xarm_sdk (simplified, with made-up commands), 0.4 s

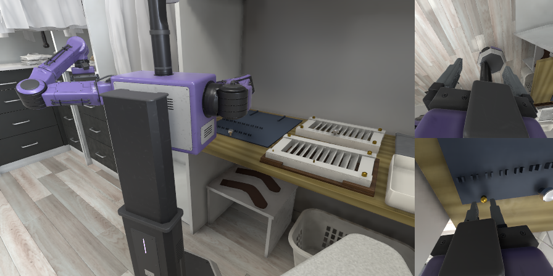R 564 62 55, 0 0 -100, -21 -98 0, 29. L 147 535 290, 0 0 -100, 77 -64 0, 94. Base. Camera -625 -489 528, 82 40 -40, 43 -90 -2
right.set_servo_cartesian([564.2, 61.8, 54.5, 179.8, 0.0, -12.1])
right.set_gripper_position(262)
left.set_servo_cartesian([147.4, 535.4, 289.6, -179.9, 0.2, 50.5])
left.set_gripper_position(850)
base.move(0.0, 0.0, 0.0)

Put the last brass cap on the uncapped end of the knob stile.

right.set_servo_cartesian([565.7, 61.4, 38.0, 179.9, 0.0, -12.0])
left.set_servo_cartesian([147.1, 535.4, 289.6, -179.9, 0.2, 50.5])
base.move(0.1, 0.0, 0.0)
